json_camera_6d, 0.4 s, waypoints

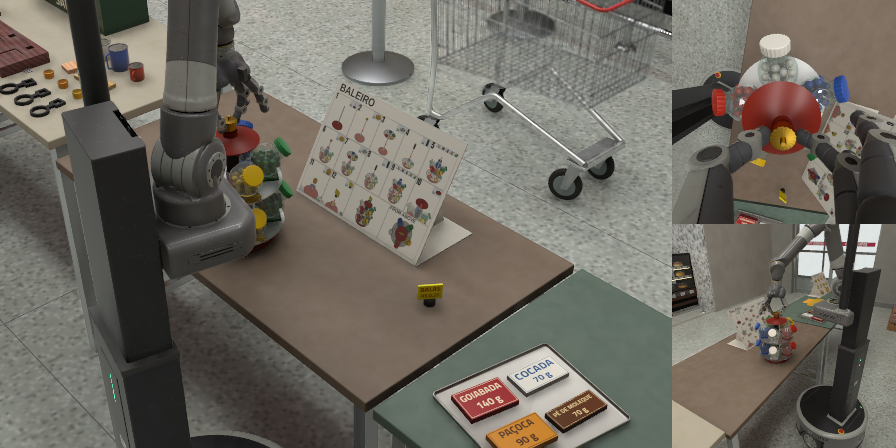R -252 -248 2363, 3 80 60, 57 -51 64, 30, tips 0 -29 176, 30 95 176, 0 24 177, -30 95 176. Base. Camera 1493, -1 -82 -58
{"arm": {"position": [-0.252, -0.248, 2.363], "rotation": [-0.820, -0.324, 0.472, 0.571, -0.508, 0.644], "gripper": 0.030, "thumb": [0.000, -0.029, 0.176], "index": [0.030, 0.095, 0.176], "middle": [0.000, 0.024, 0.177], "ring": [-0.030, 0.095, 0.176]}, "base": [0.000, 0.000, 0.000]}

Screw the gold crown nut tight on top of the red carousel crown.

{"arm": {"position": [-0.252, -0.247, 2.363], "rotation": [-0.175, -0.567, 0.805, 0.984, -0.138, 0.116], "gripper": 0.016, "thumb": [0.000, -0.022, 0.173], "index": [0.030, 0.095, 0.176], "middle": [0.000, 0.015, 0.175], "ring": [-0.030, 0.095, 0.176]}, "base": [0.000, 0.000, 0.001]}
